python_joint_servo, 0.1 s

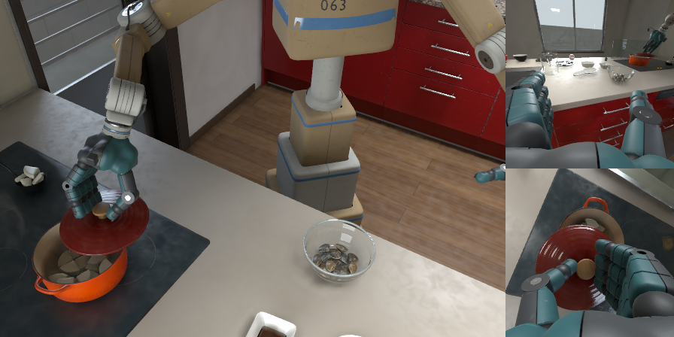R joints 2 67 84 -136 70 -67, 473 -728 173, 31 -39 -87, -44 -87 23, 33, tips 0 -38 180, 43 21 184, 14 21 184, -14 21 184, -43 21 184. L joints 39 30 14 118 -87 -27, 638 278 141, 45 -89 -7, -89 -45 5, 156, tips 0 97 180, 43 -93 183, 14 -93 183, -14 -93 183, -43 -93 183. Torso joints 666. Camera 1299 -544 971, -73 16 -67, 22 98 0
right.servo_j([0.039, 1.173, 1.473, -2.366, 1.221, -1.162])
right.gripper.move(0.033)
right.move_thumb(0.000, -0.038, 0.180)
right.move_index(0.043, 0.021, 0.184)
right.move_middle(0.014, 0.021, 0.184)
right.move_ring(-0.014, 0.021, 0.184)
right.move_little(-0.043, 0.021, 0.184)
left.servo_j([0.686, 0.518, 0.240, 2.065, -1.520, -0.472])
left.gripper.move(0.156)
left.move_thumb(0.000, 0.097, 0.180)
left.move_index(0.043, -0.093, 0.183)
left.move_middle(0.014, -0.093, 0.183)
left.move_ring(-0.014, -0.093, 0.183)
left.move_little(-0.043, -0.093, 0.183)
torso.move(0.666)

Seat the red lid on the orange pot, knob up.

right.servo_j([0.035, 1.180, 1.480, -2.363, 1.222, -1.157])
right.gripper.move(0.018)
right.move_thumb(0.000, -0.018, 0.174)
right.move_index(0.043, 0.012, 0.180)
right.move_middle(0.014, 0.012, 0.180)
right.move_ring(-0.014, 0.012, 0.180)
right.move_little(-0.043, 0.012, 0.180)
left.servo_j([0.690, 0.518, 0.231, 2.065, -1.522, -0.476])
